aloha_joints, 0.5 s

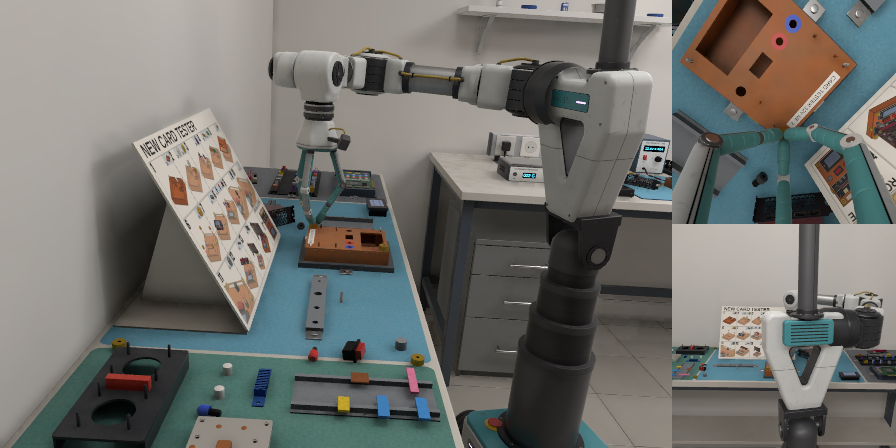R joints 97 38 -90 93 -88 91 -123, 548 -109 58, 0 0 -100, 100 -3 0, 4, tips 0 -9 199, 7 3 198, -8 4 200. Torso joints 290. Base. Camera 739 961 398, -21 -93 -31, -98 20 6
[1.692, 0.671, -1.564, 1.624, -1.544, 1.596, -2.155, 0.02, 0.000, -0.009, 0.199, 0.007, 0.003, 0.198, -0.008, 0.004, 0.200, 0.290, 0.000, 0.000, 0.000]

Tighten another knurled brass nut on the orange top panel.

[1.696, 0.670, -1.579, 1.623, -1.546, 1.588, -0.918, 0.03, 0.000, -0.008, 0.199, 0.009, 0.006, 0.201, -0.007, 0.004, 0.199, 0.290, 0.000, 0.000, 0.000]
